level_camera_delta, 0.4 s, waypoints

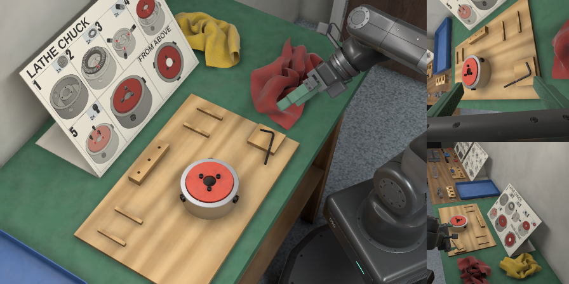R 162 993 848, -74 65 -19, 40 64 65, 110. Camera 1147, -1 80 60, 100 1 0

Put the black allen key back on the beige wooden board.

R501486498507484499501
